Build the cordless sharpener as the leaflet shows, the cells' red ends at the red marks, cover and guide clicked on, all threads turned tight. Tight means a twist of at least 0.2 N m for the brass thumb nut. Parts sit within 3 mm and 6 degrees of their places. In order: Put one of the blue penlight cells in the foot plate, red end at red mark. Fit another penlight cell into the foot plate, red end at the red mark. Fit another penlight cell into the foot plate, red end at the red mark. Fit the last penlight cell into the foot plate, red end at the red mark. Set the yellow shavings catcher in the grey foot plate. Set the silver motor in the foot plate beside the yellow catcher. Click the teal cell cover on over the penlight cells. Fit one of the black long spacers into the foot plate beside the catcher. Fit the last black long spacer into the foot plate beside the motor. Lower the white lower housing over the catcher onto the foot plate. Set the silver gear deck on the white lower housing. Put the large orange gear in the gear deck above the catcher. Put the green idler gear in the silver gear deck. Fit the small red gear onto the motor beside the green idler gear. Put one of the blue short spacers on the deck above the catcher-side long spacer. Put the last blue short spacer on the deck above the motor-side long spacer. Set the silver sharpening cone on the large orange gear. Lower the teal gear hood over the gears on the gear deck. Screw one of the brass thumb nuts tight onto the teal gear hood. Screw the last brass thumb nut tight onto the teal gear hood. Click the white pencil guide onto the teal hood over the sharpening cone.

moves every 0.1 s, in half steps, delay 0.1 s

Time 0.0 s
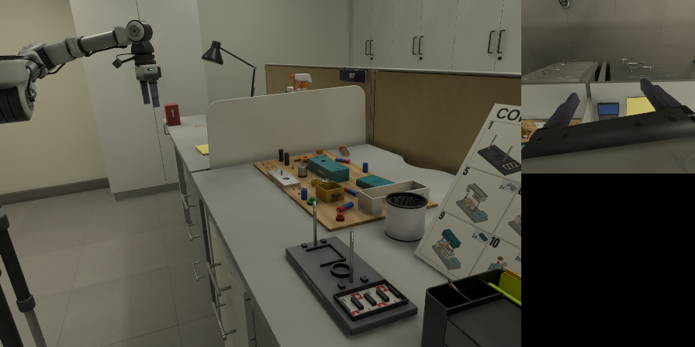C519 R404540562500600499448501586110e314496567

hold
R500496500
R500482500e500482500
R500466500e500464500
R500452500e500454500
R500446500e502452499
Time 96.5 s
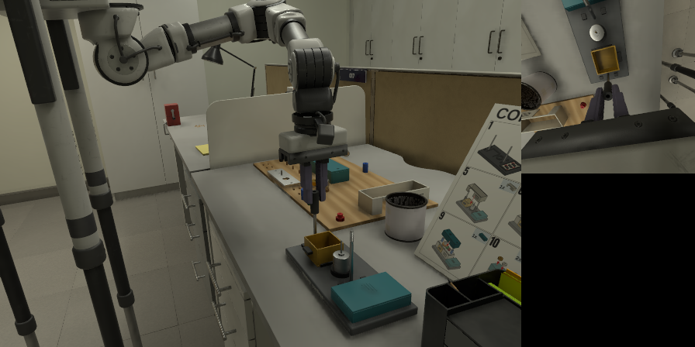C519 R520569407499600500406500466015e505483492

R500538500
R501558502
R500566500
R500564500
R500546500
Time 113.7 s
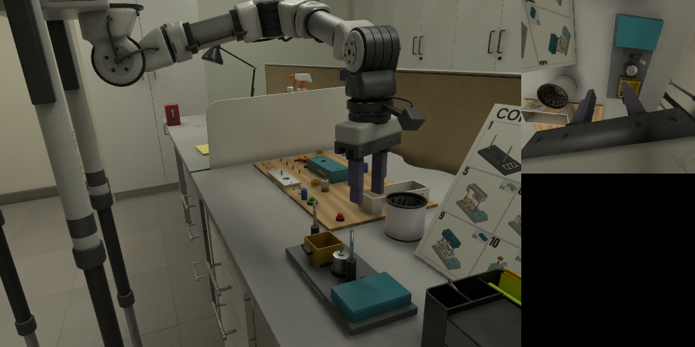C519 R544563399499600500430500429061e508482481

R564502607500438500500
R563502606500438500500
R565502605500438500500
R565506605500438500500
R563524606500438500500
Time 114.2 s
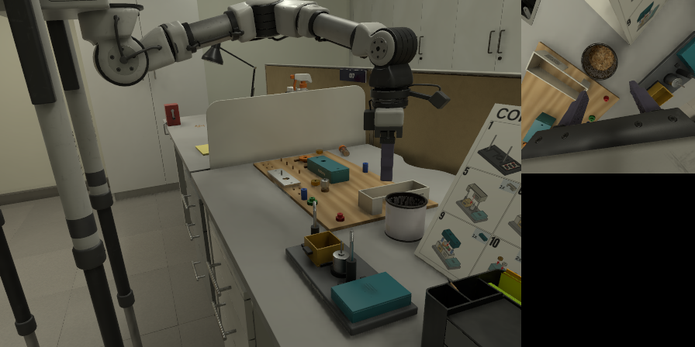C519 R561564427499600499480499402074e504482495

R564546603500440500500
R558562593502446499500
R544568572502458499500
R530556548500472500500
R515536524500486500500
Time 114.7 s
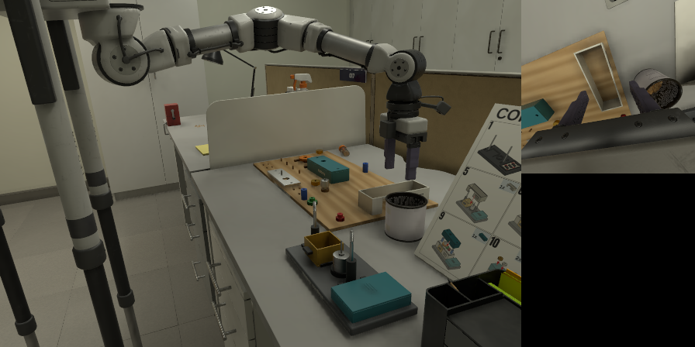C519 R575577451499600499528500404074e504492499

R505518507
hold
hold
hold
hold
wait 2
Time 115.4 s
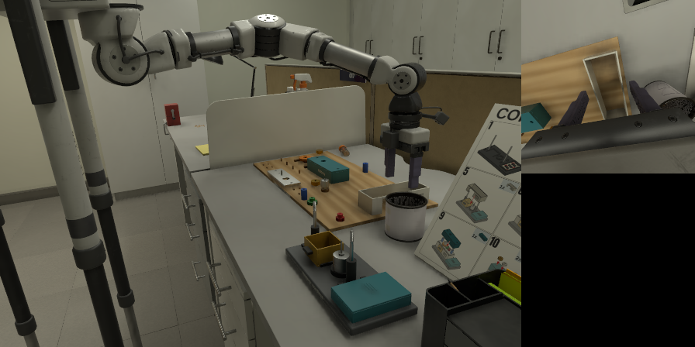C519 R576581452499600499531500405074e504493499

hold
R500506500
R500514500
R500528500
R501536502
R501532502
R501520502
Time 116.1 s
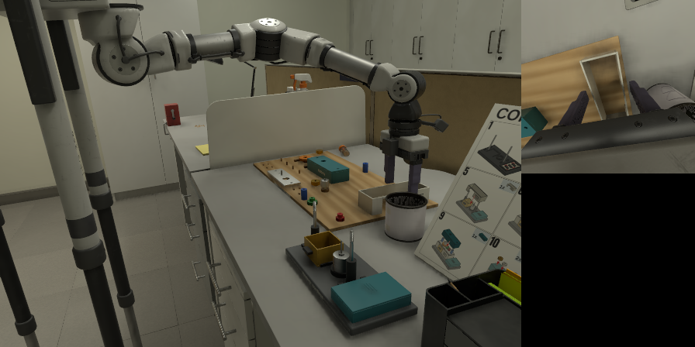C519 R576587453499600500531500405074e505497498

R500508500
hold
R500500500501500497480
hold
R500500500500500500500
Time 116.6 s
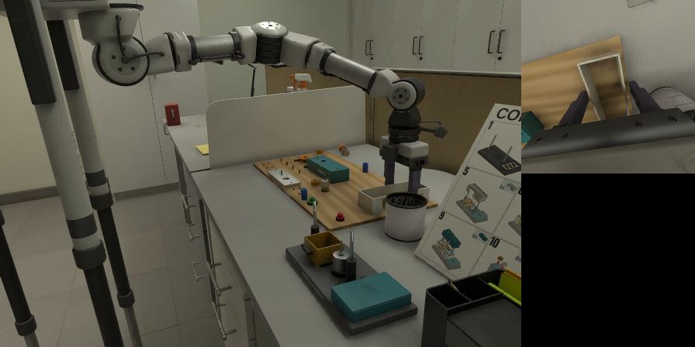C519 R576588453500600500531500405074e505497498

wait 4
R500500500500500500496
hold
hold
R500490500
R500478500
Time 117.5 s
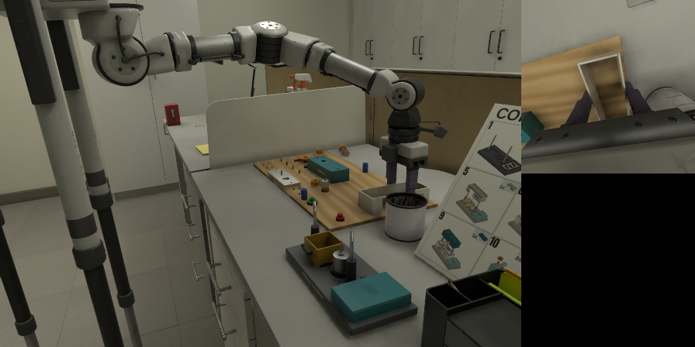C519 R576588452500600500531500405057e505497498

R497450499
R492424492500506500500
R479404472500520500500
R463400449500534500500
R443404424501550502500
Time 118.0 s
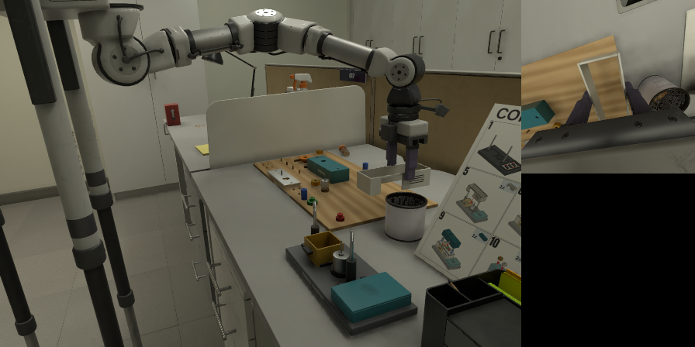C519 R572568447501600500518499402057e502485500

R430414408501562502500
R421440399500568500500
R421468397500570500500
R421488397501570502500
R422496394499570503500
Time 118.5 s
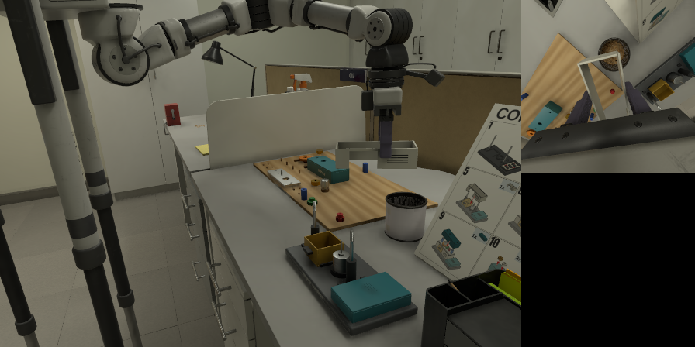C519 R554554424501600500464500407057e502476494

R420500395498570501500
R421500397498570501500
R424500400500568500500
R429502407500562500500
R445510428500548500500
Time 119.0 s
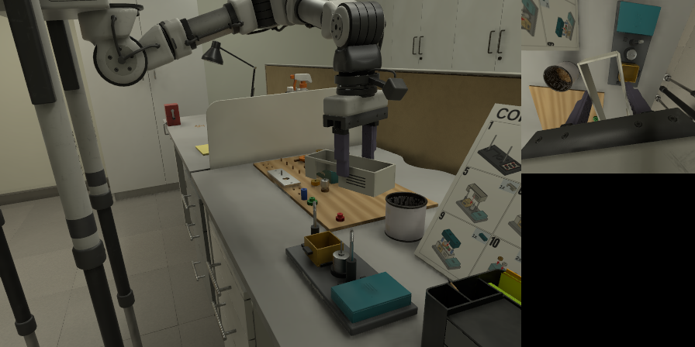C519 R533554396500600500415500447057e508477480

R461524451498534501500
R481548476498518501500
R494570492
R499578498
R502572499500500500500
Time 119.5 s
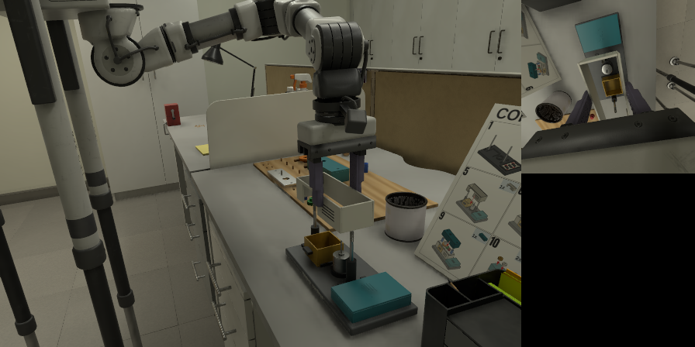C519 R526566388500600499406499466057e511485474

R500550500
R500528500
hold
hold
hold
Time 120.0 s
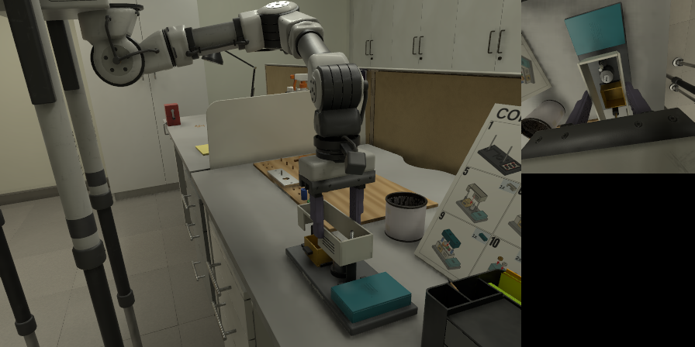C519 R526575387500600499406499466057e511489473

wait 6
R500502500
R500506500
R500510500
R499510498
R499508498
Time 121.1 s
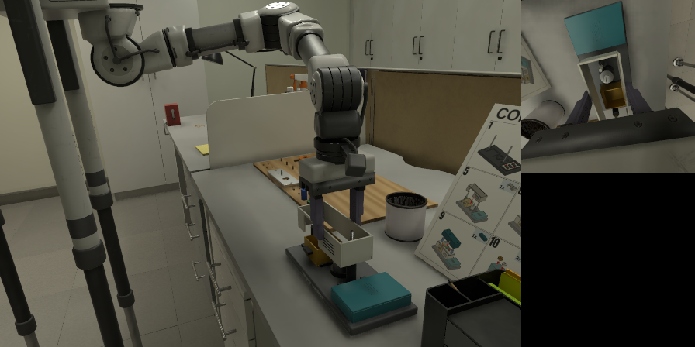C519 R526577387500600499406499466057e511490473

R500508500
R500508500
R500508500
R500508500
R500510500
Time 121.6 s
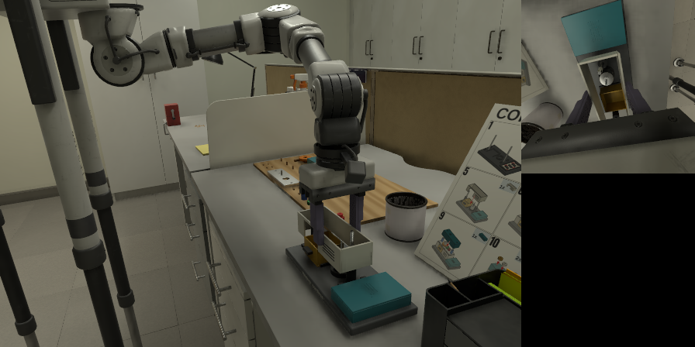C519 R526579387500600499406499466057e512491472

R500510500
R500508500
R500508500
R500508500
R500510500
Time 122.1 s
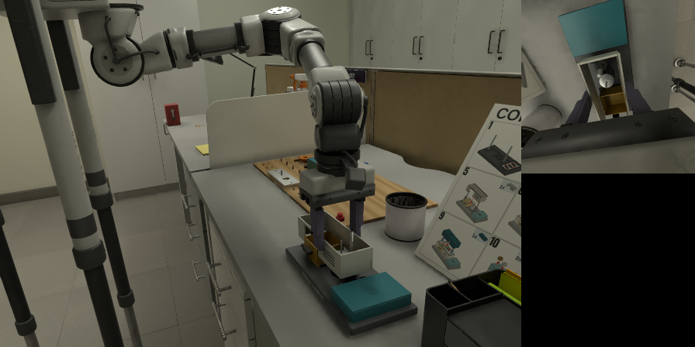C519 R526582387500600499406499466057e512493472

R500510500
R500508500
R500508500
R500508500
R500508500
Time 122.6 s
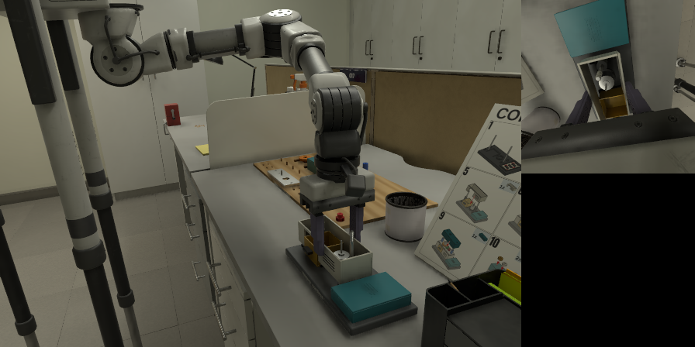C519 R526584387500600499406499466057e512494472

R500508500
R500510500
R500510500
R500508500
R500506500
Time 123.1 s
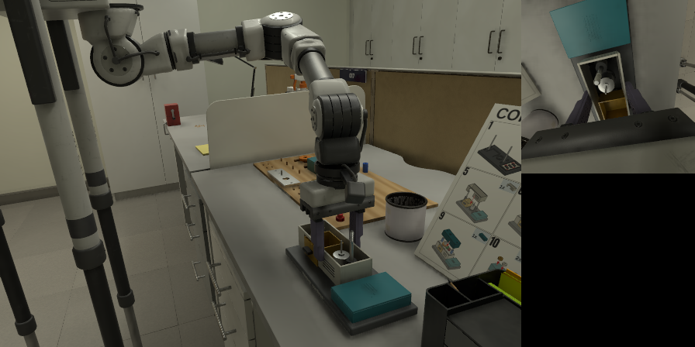C519 R526586387500600499406499466057e512495471

hold
R500502500
hold
hold
R500502500500500500510
R500502500500500500507
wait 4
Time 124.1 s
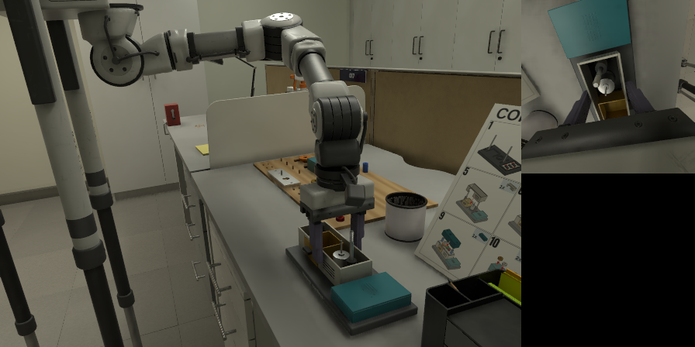C519 R526587387500600499406499466064e512496471

R500496500
R500488500
R500468500
R500440500
R498422512500492500500
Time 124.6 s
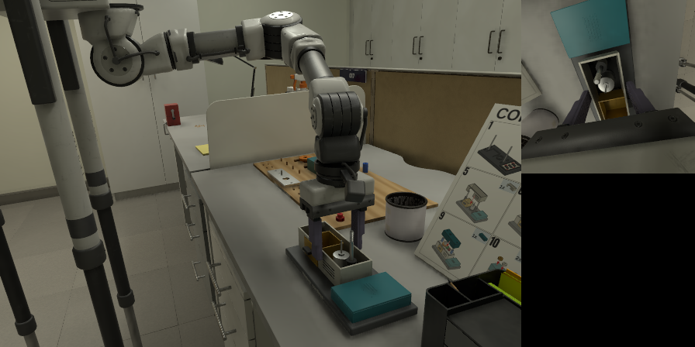C519 R526582387500600499406499466064e512492472

R495422528500480500500
R493438553500460500500
R489464581501440502500
R487486601501424502500
R485496611500418500500
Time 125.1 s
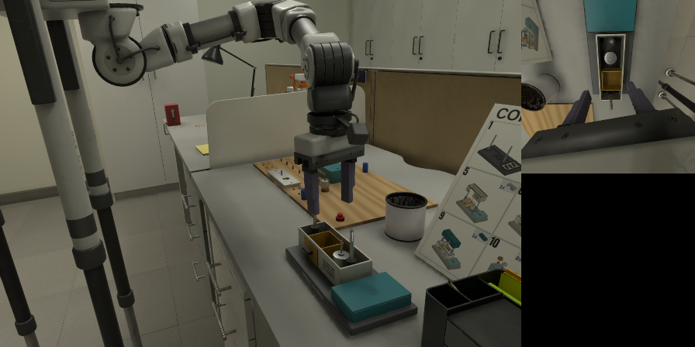C519 R525567401500600499423499436064e506480489

R484500614500416500500
R485502616501414502500
R485502616501414502500e440488593
R485500616501414502500e435502596
R484500614500414500500e427496588
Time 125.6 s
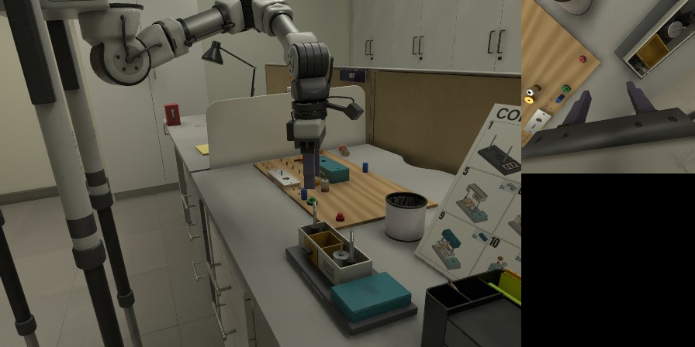C519 R520567431500600499491499400064e490475514

R484502614500414500500e420488578
R484500614501414502500e417510580
R484500614501414502500e413514575
R485500616500414500500e407496562
R485500616502416499500e408484549
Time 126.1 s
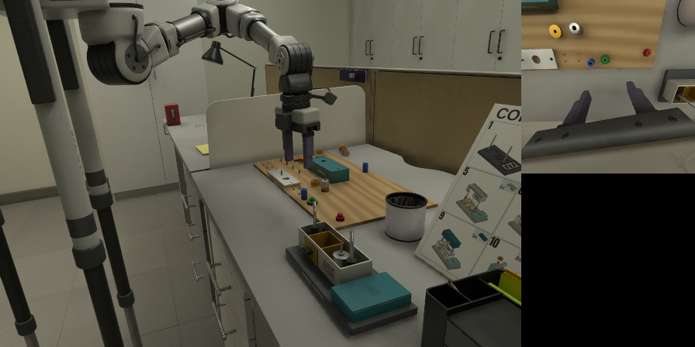C519 R516567462500600499565500424064e467475534

R484502614501416502500
R484510614501414502500
R484526614500414500500
R484548614500416500500
R487564601500426500500
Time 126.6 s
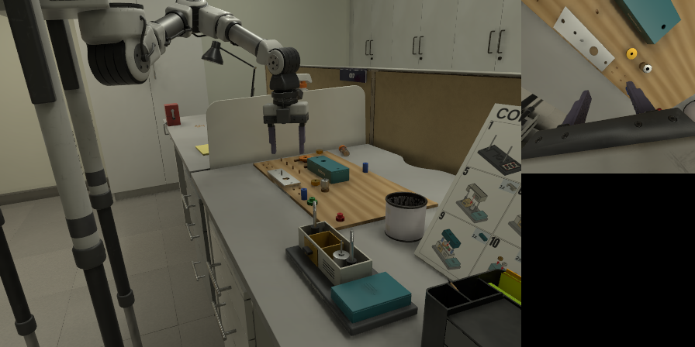C519 R512571492500600499600500493064e445475544

R490570583501438502500
R492558556501458502500
R495536528502478499500
R498516510
hold
